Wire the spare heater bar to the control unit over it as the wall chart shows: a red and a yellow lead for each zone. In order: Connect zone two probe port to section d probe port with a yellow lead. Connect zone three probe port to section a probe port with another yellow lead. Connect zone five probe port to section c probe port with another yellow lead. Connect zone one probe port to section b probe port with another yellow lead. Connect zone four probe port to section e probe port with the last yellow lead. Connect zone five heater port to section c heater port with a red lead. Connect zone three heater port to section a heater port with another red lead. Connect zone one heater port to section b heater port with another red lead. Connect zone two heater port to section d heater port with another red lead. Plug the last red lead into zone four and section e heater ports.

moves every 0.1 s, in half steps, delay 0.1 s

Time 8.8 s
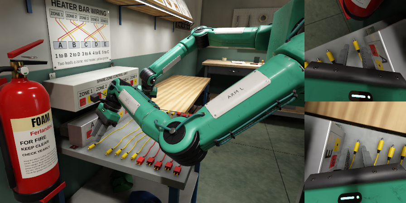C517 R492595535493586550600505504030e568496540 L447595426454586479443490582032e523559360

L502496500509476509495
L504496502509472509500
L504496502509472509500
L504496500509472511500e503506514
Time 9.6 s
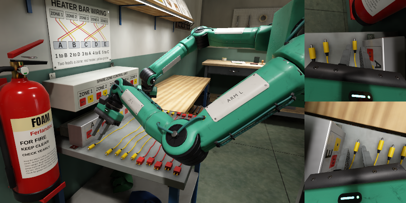C517 R492594535493586550600505504030e568496540 L448595427452583473421472555022e525563365

L504496498505474513500
L502496498503484506500
L500496498502496502497
L502496500500500502497
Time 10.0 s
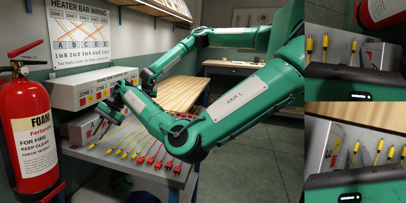C517 R492595535493586550600505504030e568496540 L448594427451581468415464539022e527564368

L502498500
L502498500
hold
hold
R500514502500502500500 L496514496500498498500
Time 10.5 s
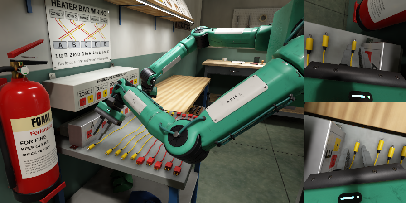C517 R492595535493586550600505504030e568496540 L448594427450581468415464539019e527564368

R499530506498504500500 L488530495
R499536506e497540494 L486534497
R499530506500500500500e502542498 L488526497
R502522504e498538496 L492518497
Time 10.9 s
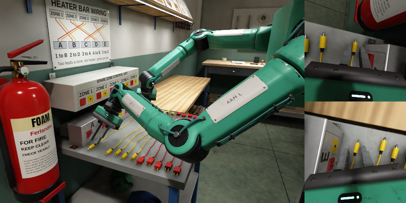C517 R492600536494587549600505502030e568501539 L446600427452581467415465538019e527565370

R502514504 L496512498
R502508500 L498510498
R502502500
hold
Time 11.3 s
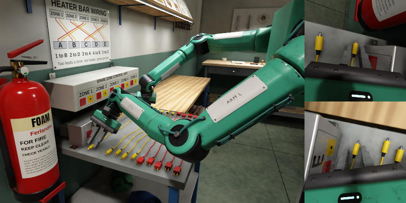C517 R492604537494587549600505502030e568506539 L444604426451581467415464538019e528565370

R502498500500500500470 L502498500500500500481
hold
hold
hold
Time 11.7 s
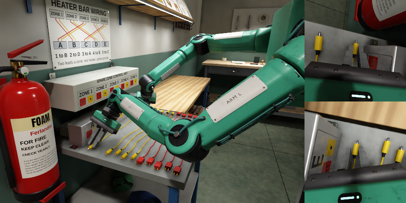C517 R492604537494587549600505502013e568506539 L444604427451581467415465538012e528565371

hold
hold
L502498498500500498500
L509496495495500487500
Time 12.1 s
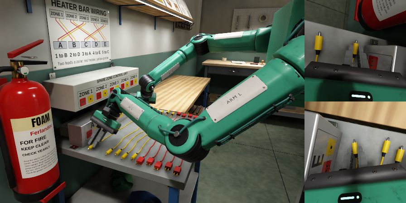C517 R492604537495587549600505502013e568506539 L444604427452581467415465538012e528564371

L517496492490500477500
L523496492486500473500e482476524
L527496490487500471500
L523496490487500471500
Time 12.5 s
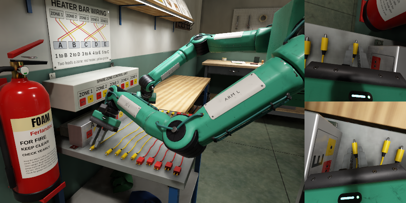C517 R492604537495587549600505502013e568506539 L447603425464585462411480540012e526562373

L519498492486500473500
L511496495492500483500
L506498499498500496510
hold
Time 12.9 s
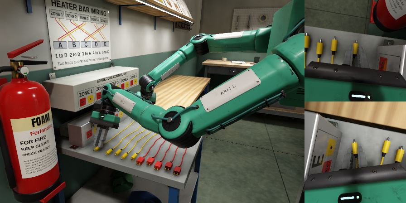C517 R492604537495587549600505502013e568506539 L451603424480587455409500541012e523558378

L500500498
hold
hold
hold
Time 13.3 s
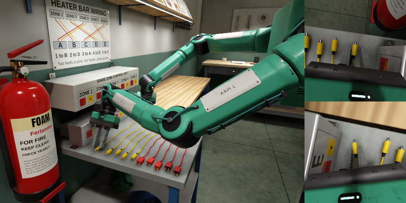C517 R492604537495587549600505502013e568506539 L451603424479587455409500541022e523558378

L502500498
L502508498
L502514498
hold
hold
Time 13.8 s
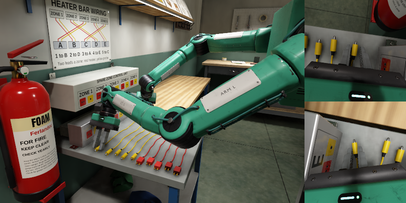C517 R492604537495587549600505502013e568506539 L451606424479587455409500541022e524559378

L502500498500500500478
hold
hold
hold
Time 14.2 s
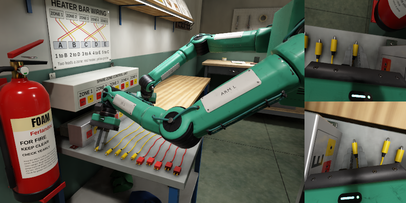C517 R492604537495587549600505502013e568506539 L451606424480587455409500541013e524559378

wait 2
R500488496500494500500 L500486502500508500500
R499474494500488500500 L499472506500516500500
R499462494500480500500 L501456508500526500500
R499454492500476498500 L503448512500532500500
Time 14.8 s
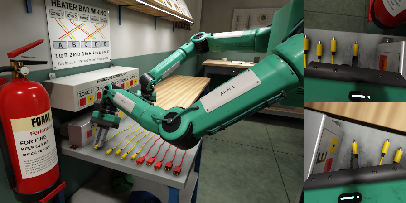C517 R491601536491587549599505509013e569504540 L450602425476587456413500549013e523559377

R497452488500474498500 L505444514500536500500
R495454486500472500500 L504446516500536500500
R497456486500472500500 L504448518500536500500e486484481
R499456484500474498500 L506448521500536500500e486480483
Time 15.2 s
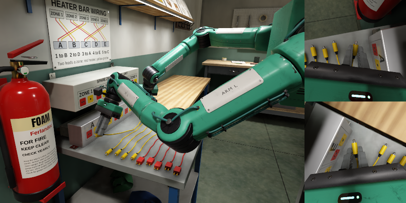C517 R490590533481587546595504532013e573494545 L451589429464587466432500573012e521557370

R500456482500474498500 L508448523500534500500e487482487
R502458478500474500500 L510452525500534500500
R503462472500472500500 L514454527500536500500
R503468466502472498500 L513452529500536500500
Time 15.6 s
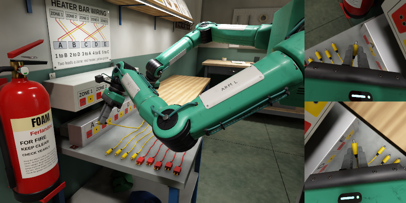C517 R490582529474587542588503548012e575489547 L452580434457587475451500587012e519554367

R502476460502474498500 L513456533500536500500
R502488456500474500500 L515460536500536500500
R500504458500474500500 L517462538500536500500
R498518462500474498500 L518464542502536500500
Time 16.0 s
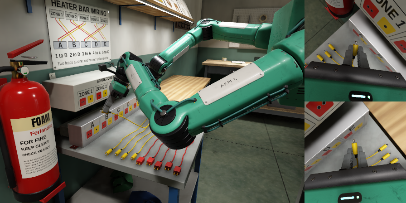C517 R490578521466587536576502565012e576485548 L455571441452587488477500597012e517551366

R495528465500472498500 L520468546502536500500
R493534471500472500500 L520472548500534500500e491482511
R490538475500474500500 L517476550500534500500
R488538479502474500500 L515482554500536500500
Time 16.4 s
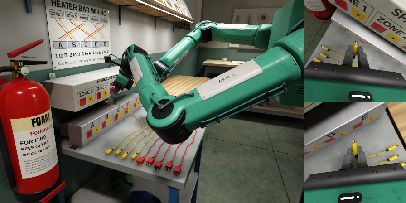C517 R489585514460587529561501580012e574488547 L459564452450587502504500600012e515548367

R488538483502472500500 L513492555500536500500
R489536489500472500500 L507496551502536500500
R491528491500478500500 L502498540502530500500
R493518493500482500500 L501500528500524500500
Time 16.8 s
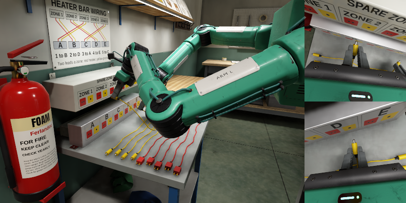C517 R485595510455587520542500591012e573494545 L461563464453587516533500595012e514546371

R496508496e500514500 L501500514500514500500
Re502512502
hold
hold
